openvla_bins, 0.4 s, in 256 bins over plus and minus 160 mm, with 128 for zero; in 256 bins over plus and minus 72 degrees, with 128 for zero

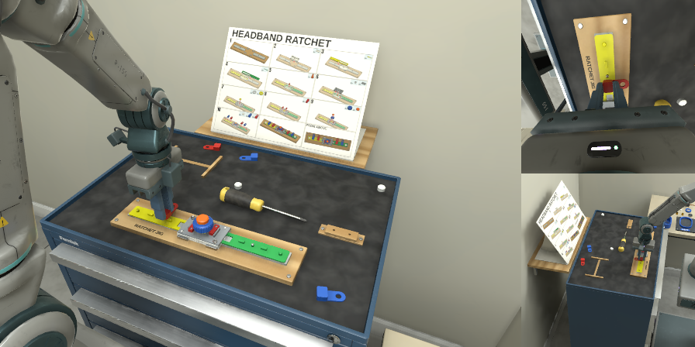R -195 73 758, 1 82 57, 39 -53 76, 17. Base. Camera 538, 0 -82 -57

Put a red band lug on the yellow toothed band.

133 130 127 128 128 128 0 128 128 128
